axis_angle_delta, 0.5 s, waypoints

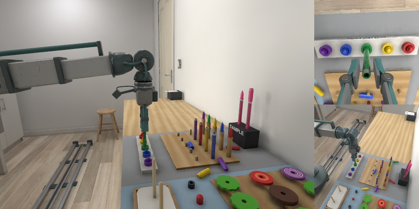R 743 4 925, -2 0 -100, -2 100 0, 23. Base. Camera 701 -599 1141, 14 96 -22, 99 -15 -2

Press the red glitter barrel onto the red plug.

position: 0.8 0.0 3.5; gripper: 2.4
